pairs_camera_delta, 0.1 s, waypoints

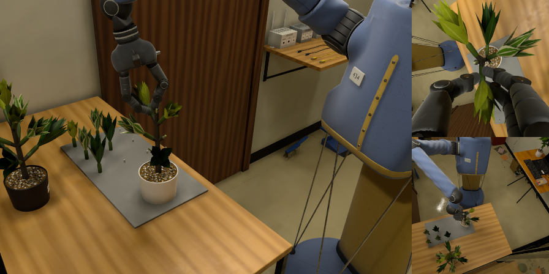R -148 -86 1042, 24 86 46, -95 30 -8, 0, tips 0 -11 175, 15 12 177, -15 7 176. Base. Camera 772, 4 -85 -53

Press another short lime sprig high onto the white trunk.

position x=+0 y=+4 z=+2 rotation rx=+0.7 ry=-0.3 rz=+0.5 thumb thumb_x=+0 thumb_y=+23 thumb_z=-13 index index_x=+0 index_y=-23 index_z=-11 middle middle_x=+0 middle_y=-12 middle_z=-6 | base forward=+0 left=+0 turn_left=-0.1
